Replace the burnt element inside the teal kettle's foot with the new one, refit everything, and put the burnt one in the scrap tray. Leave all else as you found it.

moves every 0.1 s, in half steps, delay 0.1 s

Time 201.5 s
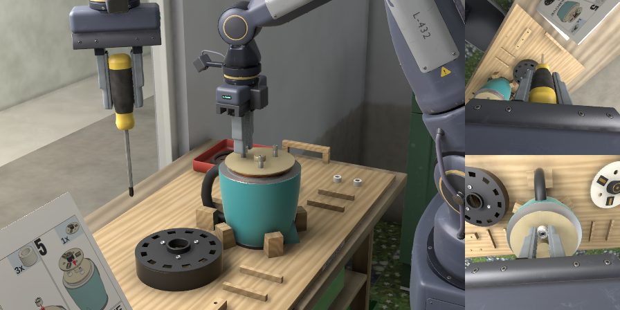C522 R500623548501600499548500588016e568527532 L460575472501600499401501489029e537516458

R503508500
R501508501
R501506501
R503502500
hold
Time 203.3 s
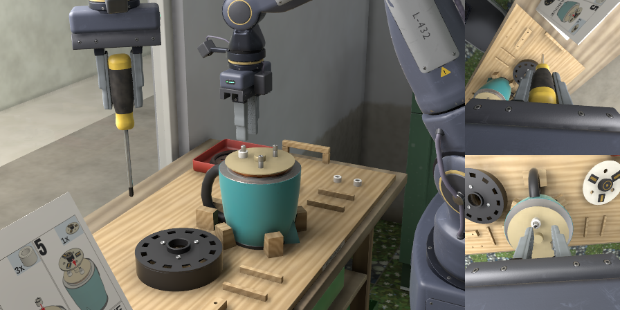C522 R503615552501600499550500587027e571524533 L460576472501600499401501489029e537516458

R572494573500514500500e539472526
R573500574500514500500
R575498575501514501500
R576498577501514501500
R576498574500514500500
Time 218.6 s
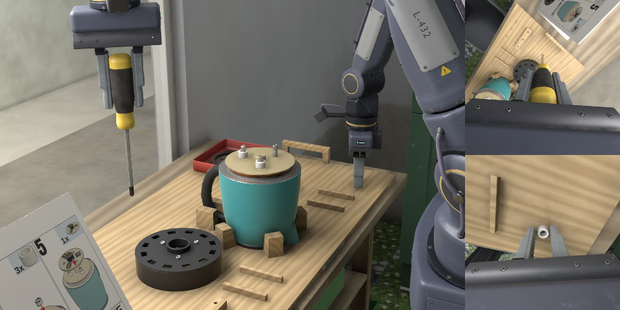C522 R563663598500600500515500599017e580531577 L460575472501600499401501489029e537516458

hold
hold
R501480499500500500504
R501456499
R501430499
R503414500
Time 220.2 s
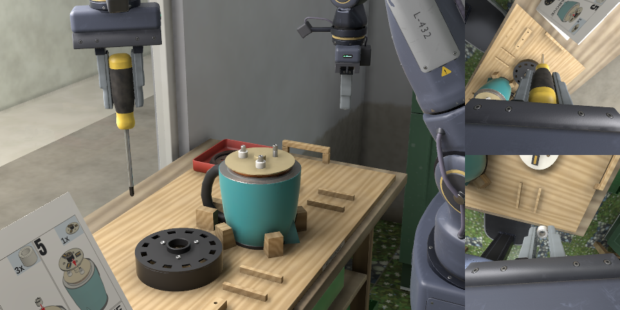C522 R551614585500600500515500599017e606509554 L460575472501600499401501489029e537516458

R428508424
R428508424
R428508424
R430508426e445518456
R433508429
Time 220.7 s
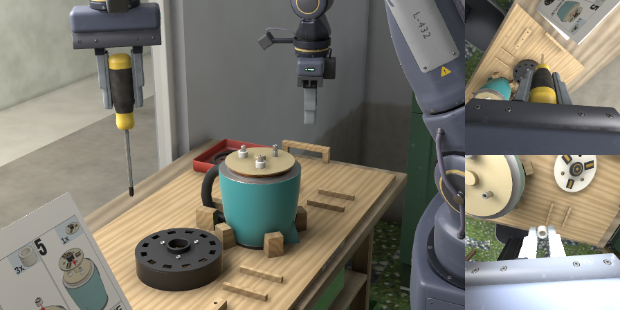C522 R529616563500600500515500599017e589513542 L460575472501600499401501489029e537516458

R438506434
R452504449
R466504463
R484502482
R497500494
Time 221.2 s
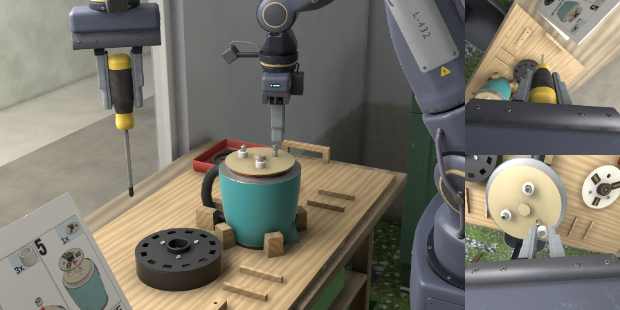C522 R515618548500600500515500599017e580517535 L460576472501600499401501489029e537516458

hold
hold
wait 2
R503498503
hold
R503498503
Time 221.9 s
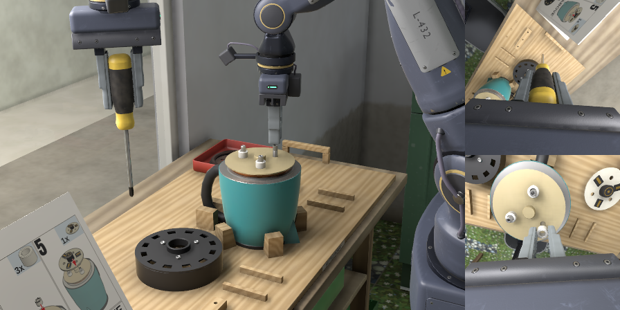C522 R515618548500600500515500599017e580517535 L460575472501600499401501489029e537516458

hold
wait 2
R503502500
R503504500
R503506500
R503508500
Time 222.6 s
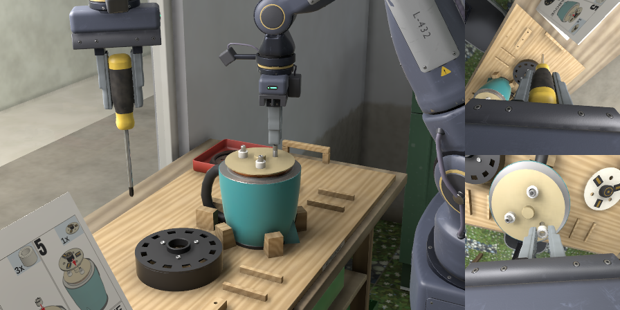C522 R515618548500600500515500599017e580518535 L460575472501600499401501489029e537516458

R503510500
R503510500
R503508500
R503508500
R503508500
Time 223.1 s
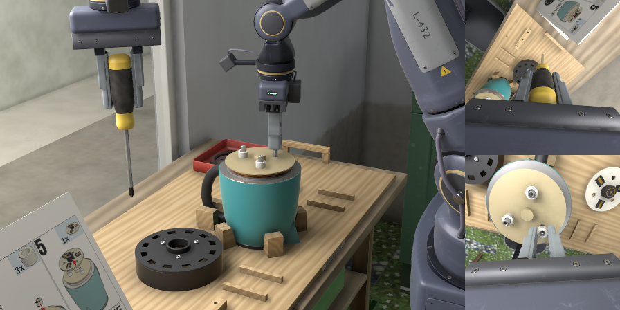C522 R515621548500600500515500599017e579518535 L460575472501600499401501489029e537516458

R503510500
R503510500
R503510500
R503508500
R503508500
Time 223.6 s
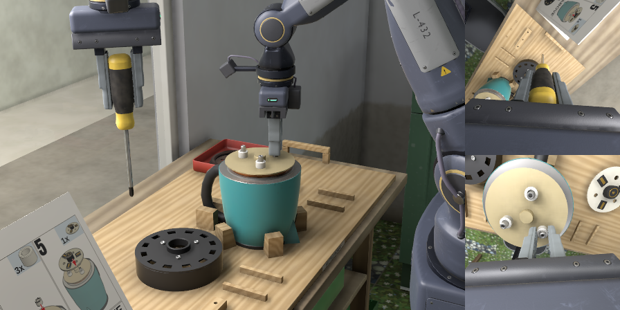C522 R515624548500600500515500599017e577519535 L460575472501600499401501489029e537516458

hold
hold
R503498500
hold
hold
hold
R503498500500500500511
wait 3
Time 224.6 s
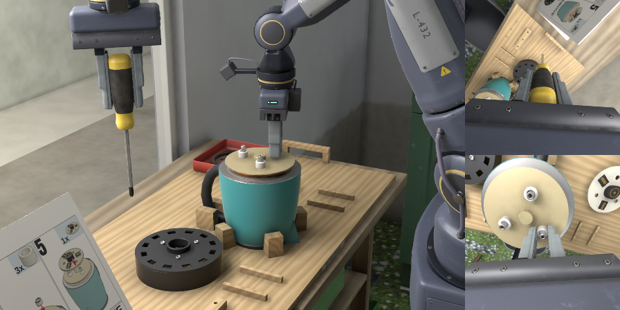C522 R515625548500600500515500599017e577519535 L460575472501600499401501489029e537516458

hold
hold
R501498501
R501486501
R503468503499502501524
R503452517500504503500
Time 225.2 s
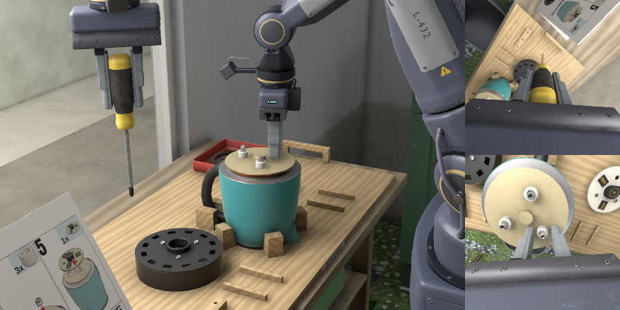C522 R515624548500600500515500599028e578519535 L460576472501600499401501489029e537516458

R504444537500508500500
R502460562500514500500
R503484588500518500500
R503498599500522500500
R505502603500522500500
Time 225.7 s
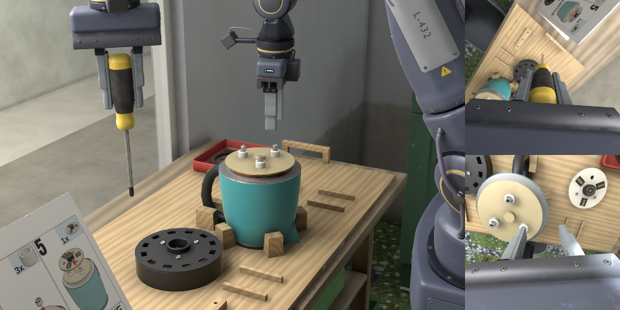C522 R515613561499600500525501597052e581517541 L460575472501600499401501489029e537516458

R505512600501522499500
R503524596501522499500
R503544585500518500500e463534534
R502564568501514501500
R503582547501510501500
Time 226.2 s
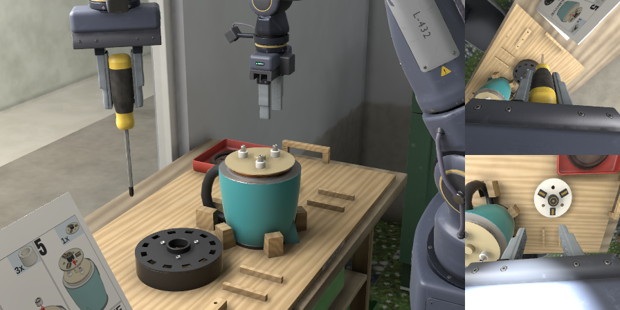C522 R515621589500600500544500590052e572526553 L460575472501600499401501489029e537516458

R504592525501506501500
R503594511
R501586501
R503572500
R503552500
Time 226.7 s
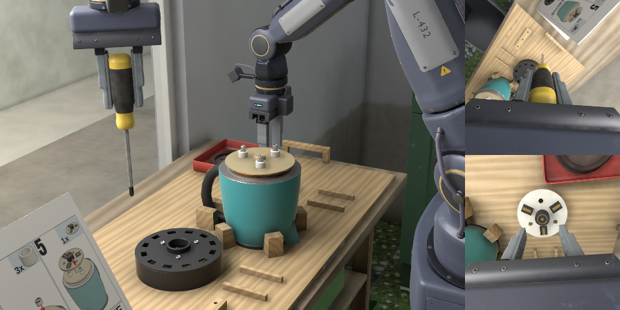C522 R515643594500600500548500588052e564535558 L460575472501600499401501489029e537516458

R503528500
R501510499
hold
hold
hold
hold
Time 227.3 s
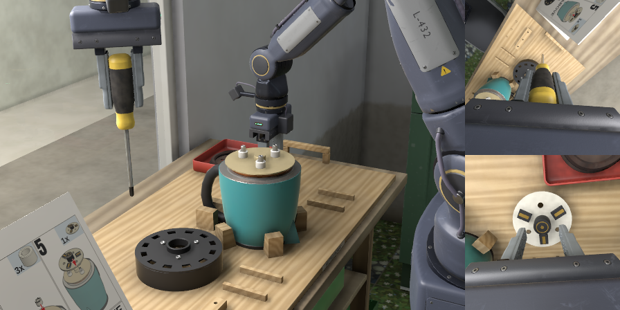C522 R515651594500600500548500588052e561539560 L460575472501600499401501489029e537516458

hold
R501498499
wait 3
R503512500
R503526500499500499500
R503528500
R503520500
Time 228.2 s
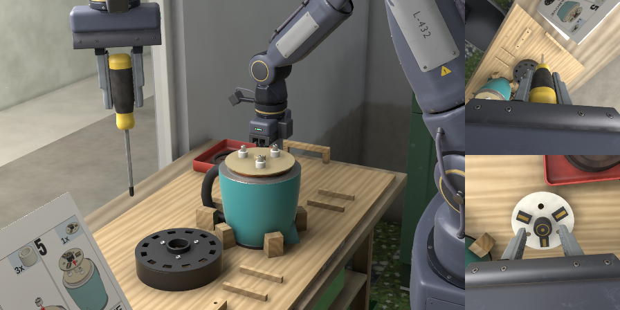C522 R515655594501600500548500588052e560541560 L460575472501600499401501489029e537516458

R501514499
R501510499
R501504501
R501500501
hold
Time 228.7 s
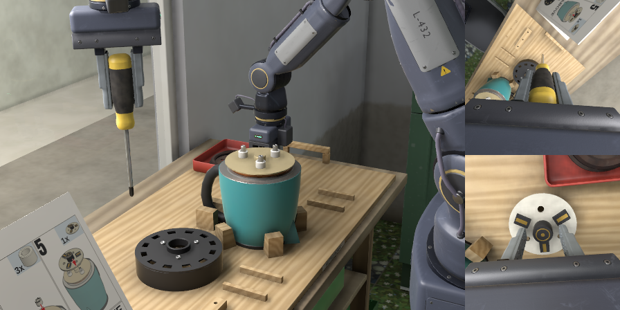C522 R515658594500600500548500588052e559543561 L460575472501600499401501489029e537516458

R503498500500500500472
hold
hold
hold
R501500499
hold
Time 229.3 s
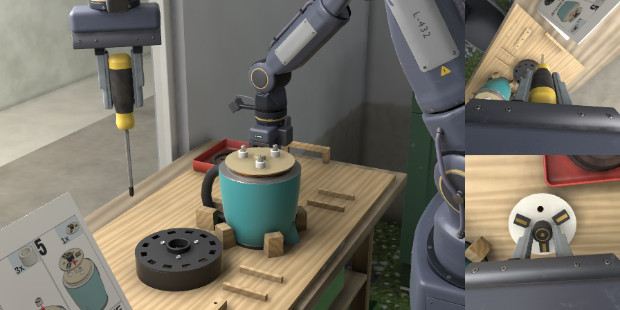C522 R515658594501600500548500588031e559543561 L460575472501600499401501489029e537516458

hold
R501500499500500500504
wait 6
R503478500
R503456500
R501428501e521464484
R503410500e529458481
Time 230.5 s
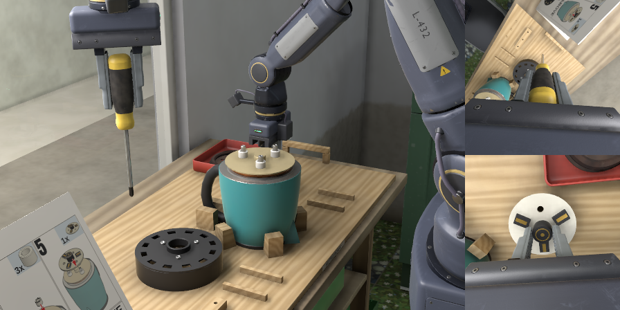C522 R515652594501600500548500588031e562538559 L460575472501600499401501489029e537516458

R501398499e536452482
R501394496e538454483
R498394487e536458479
R498402473500500500500e533464473
R493412449e531466464
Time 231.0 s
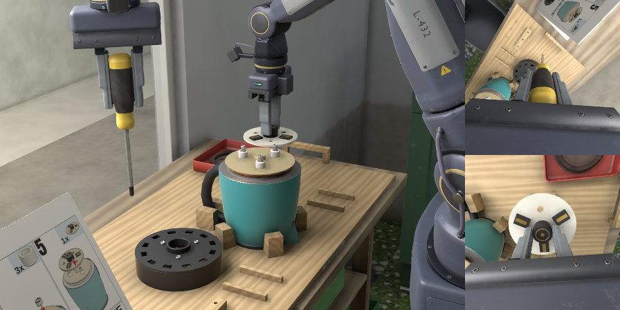C522 R515627593500600500548500588031e570528555 L460575472501600499401501489029e537516458

R492430427e524470457
R489460410
R487482400
R487498397
R487506397
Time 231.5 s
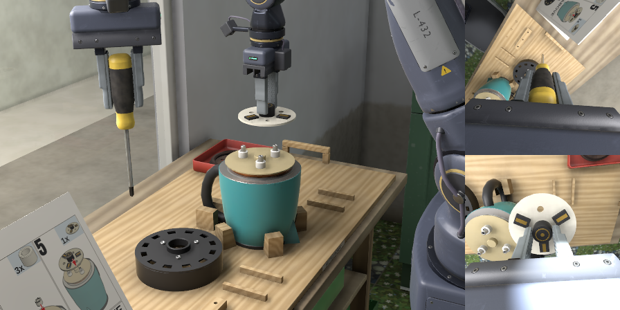C522 R512612573500600500548500588031e577520543 L460575472501600499401501489029e537516458

R485510399
R487510406
R492508427
R495506446e493508469
R498502473
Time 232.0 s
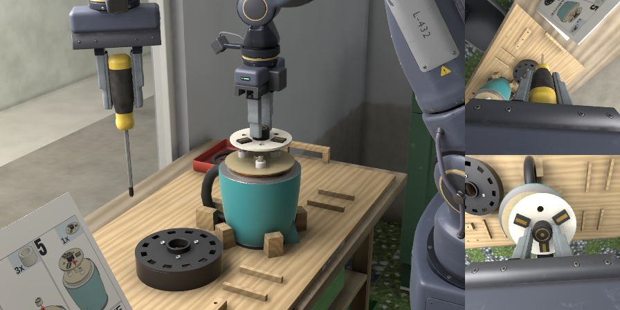C522 R508615547501600500548499588031e576520531 L460575472501600499401501489029e537516458

hold
hold
R504498501
hold
R503500500
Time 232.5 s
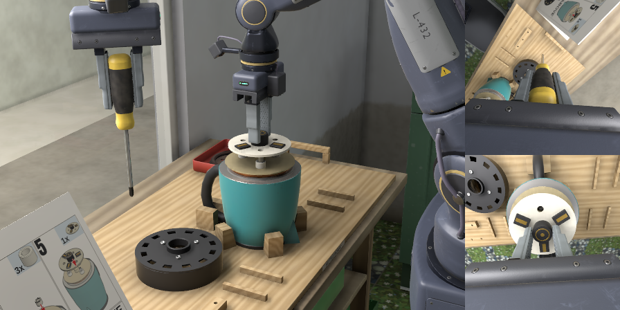C522 R508615544500600500548500588031e576521529 L460575472501600499401501489029e537516458

R503502500
R503506500499500499500
R504508501
R503508503
R501506501
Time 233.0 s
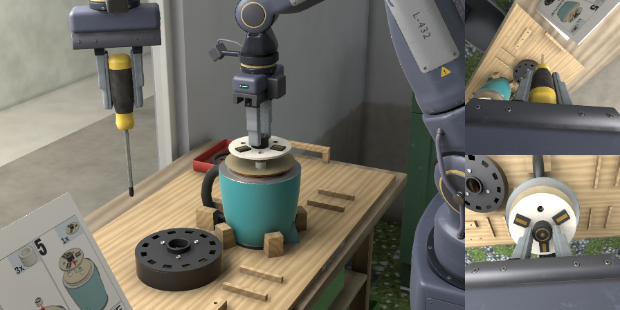C522 R508617544501600499548500588031e575521529 L460576472501600499401501489029e537516458

R503506500
R503506500
R503508500
R501506501
R501504501
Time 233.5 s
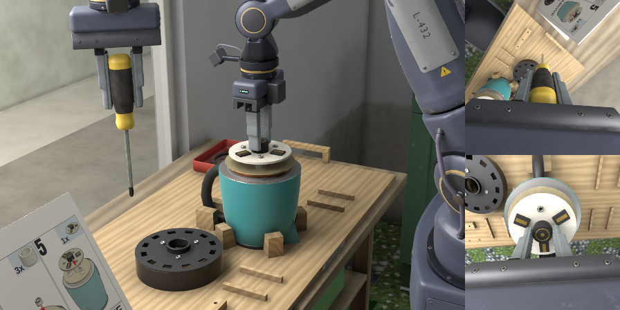C522 R508619544501600499548500588031e574522529 L460575472501600499401501489029e537516458

hold
hold
R503498500
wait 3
R501498501500500500513
hold
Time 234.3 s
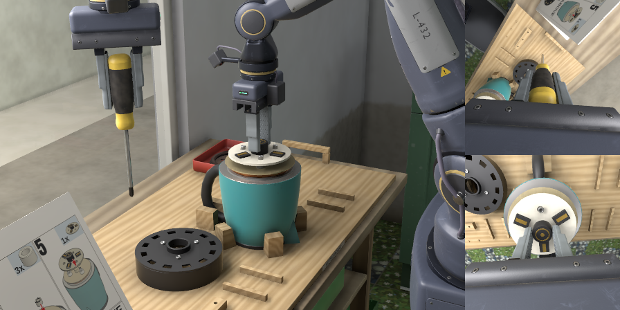C522 R508619544501600499548500588031e574522529 L460576472501600499401501489029e537516458

hold
hold
hold
hold
R503492500
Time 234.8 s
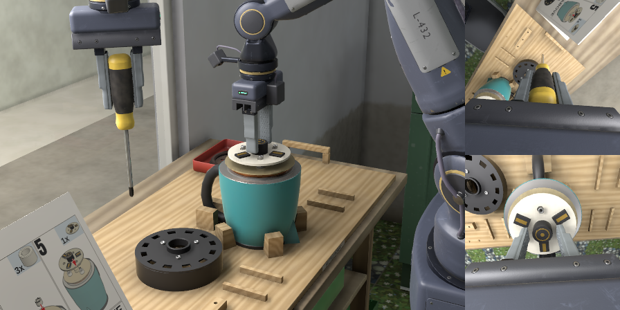C522 R507619544501600499548500588044e574522529 L460575472501600499401501489029e537516458

R500476497
R488468486501500501520
R461472466
R436484448
R425494440
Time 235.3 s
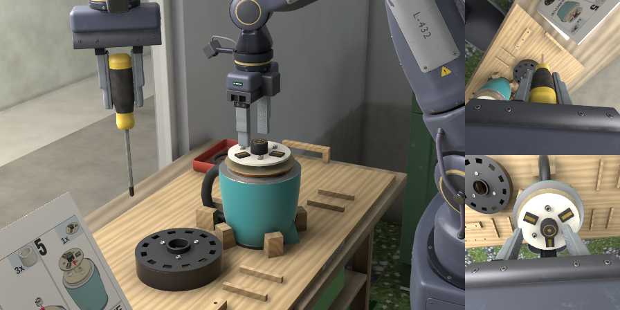C522 R503614541501600500548500588064e573523527 L460575472501600499401501489029e537516458

R422502437
R422508437499500501500
R422518440
R430536446
R440556452
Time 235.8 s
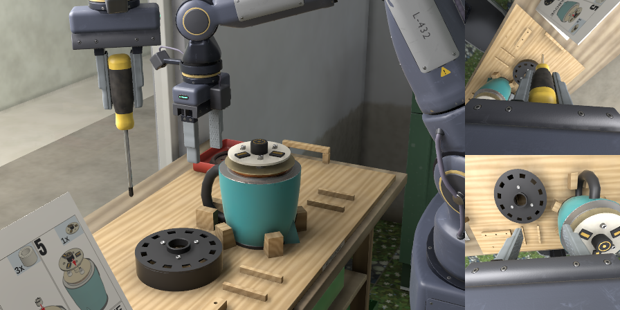C522 R482615524501600500548499588064e558539521 L460576472501600499401501489029e537516458

R456576465
R472590480
R488594492
R497586497
R501568499
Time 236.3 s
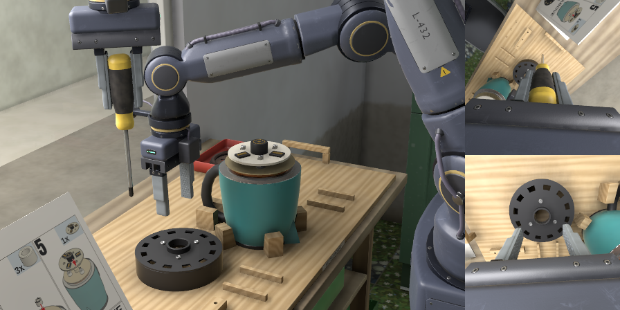C522 R471636515501600500548500588064e547560519 L460576472501600499401501489029e537516458

R503544500
R504518501
R503502503
hold
hold
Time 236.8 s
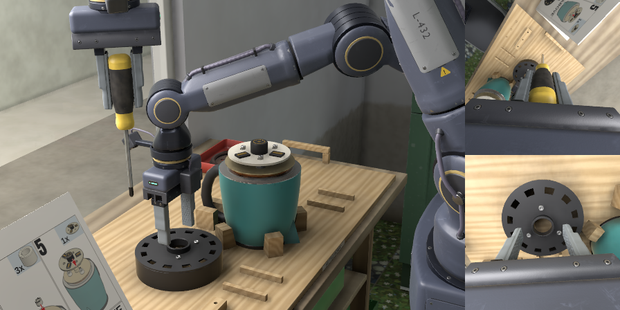C522 R471647515501600500548500588064e545565519 L460575472501600499401501489029e537516458

R503510500
R503524500
R503528500e498520493
R504522501501498501500
R504514501
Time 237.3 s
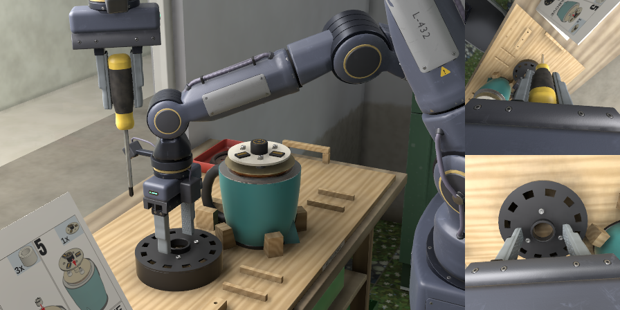C522 R471652515500600500548500588064e545567518 L460575472501600499401501489029e537516458

R501508501
R501504501
hold
hold
R504498501499500501470
hold
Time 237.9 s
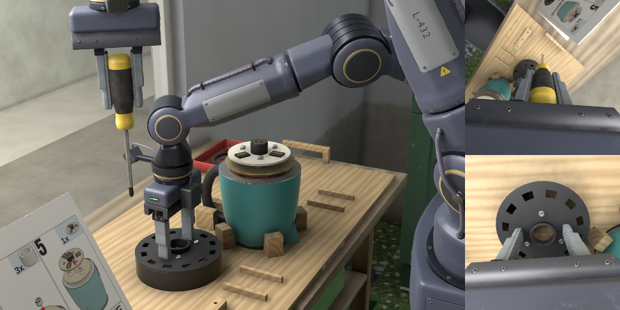C522 R471654515500600500547500588064e545569517 L460576472501600499401501489029e537516458

hold
hold
hold
hold
hold
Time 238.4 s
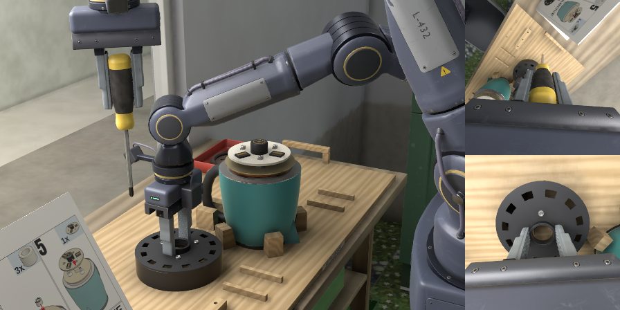C522 R471654515500600500547500588040e545568518 L460575472501600499401501489029e537516458

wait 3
R503478500
R503456500
R503428500
R504412501
R501400501
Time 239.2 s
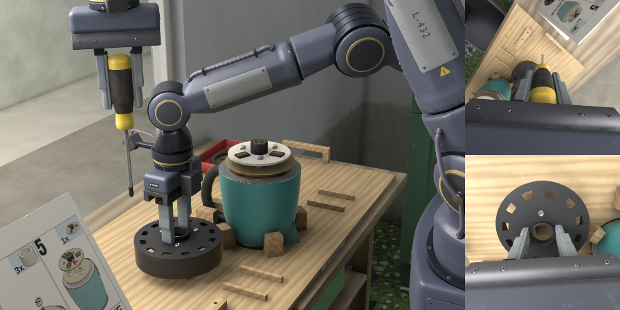C522 R471646515500600500547500588040e546563518 L460576472501600499401501489029e537516458

R501394501
R507394504
R516400509
R529404522
R545414534
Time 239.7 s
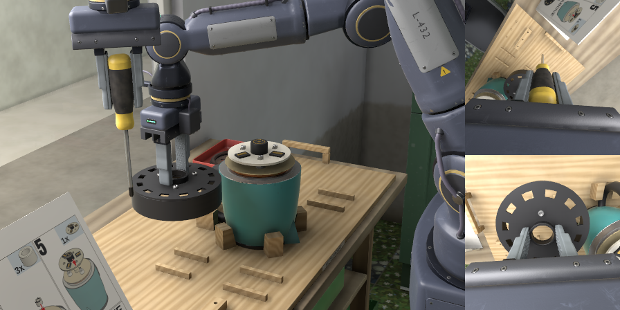C522 R472619516499600500547500588040e550552520 L460576472501600499401501489029e537516458

R561434546
R574454556e560420509
R580476561
R583488564
R584496565
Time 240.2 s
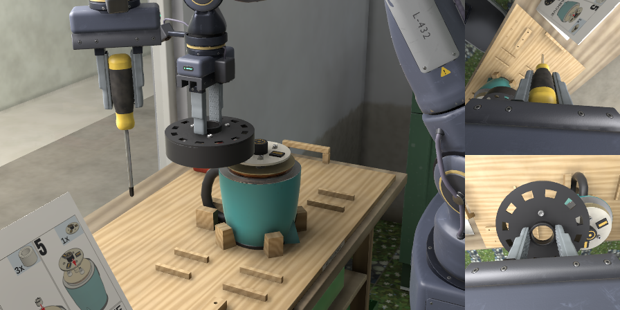C522 R488603529499600500547501588040e565531523 L460575472501600499401501489029e537516458

R581502563
R568522553
R551542539
R528550520
R510544507
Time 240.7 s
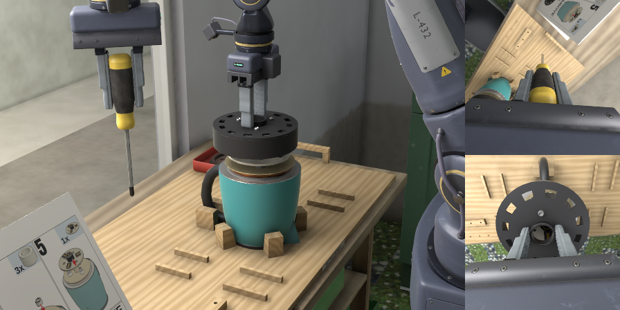C522 R507610544499600500547501588040e577520530 L460575472501600499401501489029e537516458

R503526500
hold
hold
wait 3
R501502501
R501504501
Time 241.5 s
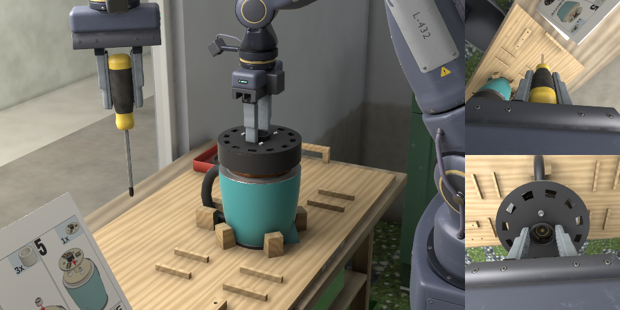C522 R507615544500600500547500588040e576521530 L460575472501600499401501489029e537516458

R503506500
R503508500
R503508500
R503508500
R504508501
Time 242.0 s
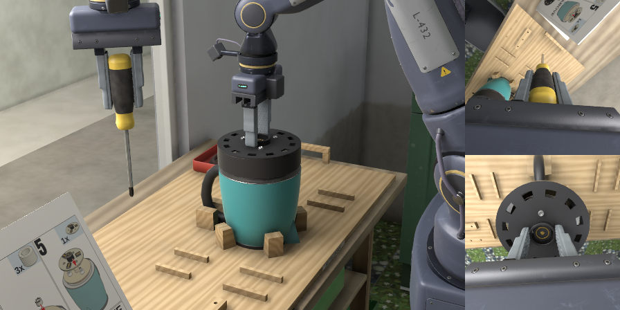C522 R507617544500600500547500588040e575521530 L460575472501600499401501489029e537516458

R504506501
R503506500
R503504500
hold
R503500500
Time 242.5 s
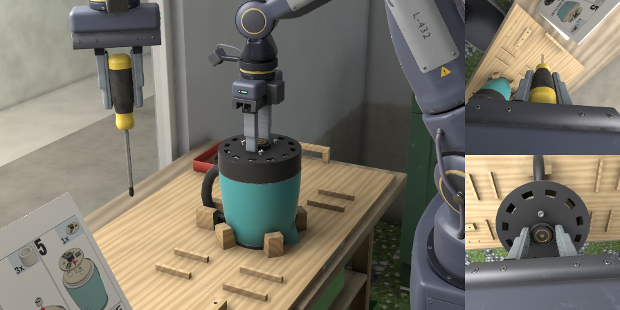C522 R507619544500600500547500588040e574522530 L460575472501600499401501489029e537516458

hold
hold
R503500500500500500516
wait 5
R503488500
R504466501
